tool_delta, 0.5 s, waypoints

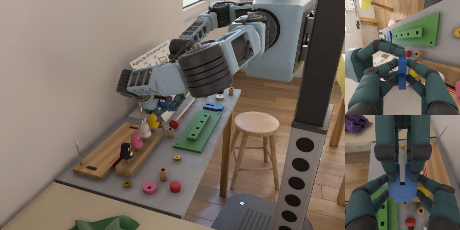R -40 456 938, -28 78 -56, -89 0 45, 53, tips 19 -34 131, 19 35 131, -19 35 131, -19 -34 131. L -55 442 911, 34 63 69, -29 77 -56, 11, tips 19 13 132, 19 -14 132, -19 -14 132, -19 14 132. Base. Camera 631, -1 47 88, 100 3 0

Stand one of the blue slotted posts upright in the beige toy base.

R500500500500500500510t500495500i500506500m500506500r500494500 L500500500500500500489t500465474i500548456m500549454r500452456 B500500500
